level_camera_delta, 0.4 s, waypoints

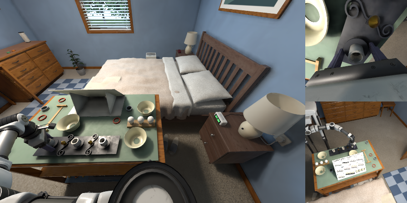R -598 600 249, 1 100 0, 65 0 -76, 76. Base. Head 0 45. Camera 658, 0 71 71, 100 0 0

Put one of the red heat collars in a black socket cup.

R500483500500500500506 B500500500
